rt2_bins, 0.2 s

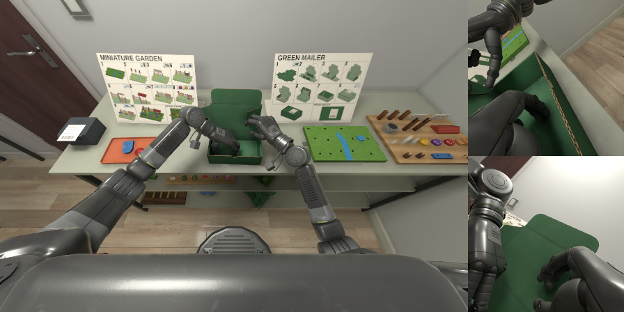R 519 -67 914, 62 48 -62, 49 38 79, 20, tips 15 29 124, 25 67 126, 6 63 124, -10 40 66, -21 39 60. L 466 38 817, 1 0 -100, 0 100 0, 63, tips 15 -8 124, 23 -86 125, 6 -86 125, -10 -41 66, -21 -39 60. Base. Head 0 55. Camera 76 0 1382, 55 0 -84, 0 -100 0

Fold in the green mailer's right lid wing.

0 125 123 128 127 128 131 199 128 128 128 127 127 127 128 128 128 128 128 128 128 128 128 128 128 128 128 128 128 85 128 128 128 128 128 127 128 128 128 128 128 128 128 128 128 128 128 128 128 128
